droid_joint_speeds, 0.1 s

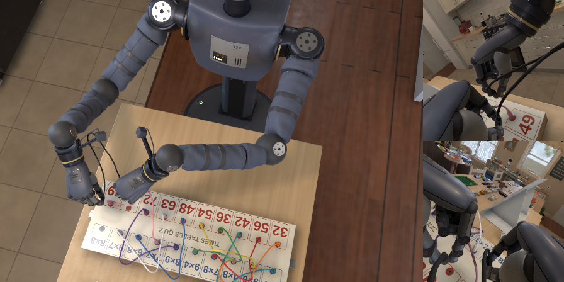R joints 57 27 -14 82 57 -84 -2, 675 -219 136, 12 31 -94, 89 39 24, 0, tips 14 37 125, 16 58 125, 6 45 64, -10 43 57, -22 41 52. L joints 78 1 -59 71 56 -65 31, 626 -164 138, 3 -31 -95, -80 56 -21, 1, tips 14 -35 125, 16 -57 127, 7 -45 65, -10 -42 59, -22 -41 53. Torso joints 645. Base. Camera 842 189 1291, -35 -13 -93, -31 95 -1

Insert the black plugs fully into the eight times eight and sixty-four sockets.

[0.36, -0.34, 0.03, -1.05, -0.13, 0.13, 0.56, 1.00, 0.000, 0.000, 0.000, 0.000, 0.000, 0.000, 0.000, 0.000, 0.000, 0.000, 0.000, 0.000, -0.004, 0.007, -0.011, -0.19, -0.07, 0.29, -0.51, 0.21, 0.12, 0.32, 1.00, 0.000, 0.000, 0.000, 0.000, 0.000, 0.000, 0.000, 0.000, 0.000, 0.000, 0.000, 0.000, 0.000, 0.000, 0.000, 0.000, 0.000, 0.000, 0.00]
